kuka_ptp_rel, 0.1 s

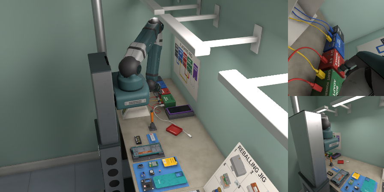R joints -50 62 135 -65 -27, 319 301 86, 36 0 -93, 33 94 13, 72, tips 15 -12 123, 16 105 124, 7 43 74. Torso joints 810. Base. Camera -165 -1259 1095, 19 83 -52, 97 -24 -3

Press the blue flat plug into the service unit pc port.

GRIP(57.5)
SET_thumb({thumb_x -0.1, thumb_y 5.2, thumb_z 0.1})
SET_index({index_x 0.0, index_y -9.0, index_z 0.0})
